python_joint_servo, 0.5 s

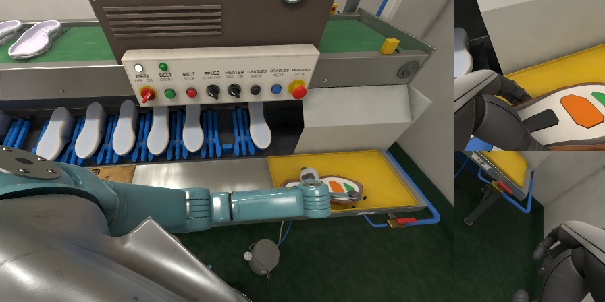R joints -21 60 28 106 69 -55 -23, 409 -512 110, 6 -14 -99, 95 32 1, 30, tips 16 16 107, 16 78 107, 6 43 74. L joints 36 -1 -52 78 -19 -74 107, 563 -12 24, 34 -37 -86, -75 -67 0, 92, tips 15 8 124, 21 -97 125, 4 -100 125. Torso joints 291. Base. Head 36 50. Camera 137 45 588, 52 38 -77, 59 -81 0
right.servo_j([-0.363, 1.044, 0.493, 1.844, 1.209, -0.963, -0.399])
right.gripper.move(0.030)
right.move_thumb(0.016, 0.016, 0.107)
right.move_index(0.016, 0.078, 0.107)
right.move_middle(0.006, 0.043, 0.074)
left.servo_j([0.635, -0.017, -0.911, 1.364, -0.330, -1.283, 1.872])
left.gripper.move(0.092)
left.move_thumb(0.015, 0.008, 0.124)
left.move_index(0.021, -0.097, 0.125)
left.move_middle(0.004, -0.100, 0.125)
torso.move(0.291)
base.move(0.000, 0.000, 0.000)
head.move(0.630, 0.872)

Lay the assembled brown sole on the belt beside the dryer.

right.servo_j([-0.362, 1.045, 0.492, 1.844, 1.208, -0.964, -0.399])
right.move_middle(0.006, 0.044, 0.073)
left.servo_j([0.634, -0.017, -0.911, 1.366, -0.331, -1.284, 1.872])
left.gripper.move(0.068)
left.move_thumb(0.016, -0.031, 0.126)
left.move_index(0.020, -0.071, 0.125)
left.move_middle(0.004, -0.085, 0.125)
head.move(0.627, 0.872)
